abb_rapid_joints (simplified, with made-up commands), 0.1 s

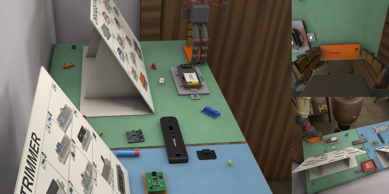R joints 66 31 37 80 0 32 -53, 270 -545 807, 0 1 -100, -23 -97 -1, 131. Torso joints 250. Base. Camera 839 571 1418, -29 -80 -53, -94 33 2
MoveAbsJ [66.3,31.4,36.7,80.0,0.2,31.9,-53.4], v10, fine, tool0;
g_MoveTo 131.4;
Set_torso [250.1];
Set_base [0.0,0.0,0.0];

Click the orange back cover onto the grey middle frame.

MoveAbsJ [66.3,31.6,36.7,79.9,0.1,32.0,-53.3], v20, fine, tool0;
g_MoveTo 112.4;
Set_base [0.0,0.1,0.0];
